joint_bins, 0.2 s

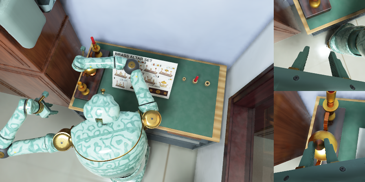R joints 122 -2 -89 78 -144 110 48, 619 67 227, 53 -4 -85, -7 -100 0, 23. L joints 134 90 -73 140 -96 123 -45, 331 299 267, 14 -26 -95, -88 -48 0, 47. Torso joints 158. Base. Camera -107 -131 1444, 34 -6 -94, -23 -97 -2

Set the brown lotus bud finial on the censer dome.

129 128 123 129 133 123 133 1 128 128 128 128 128 128 128 110 128 128 128 128
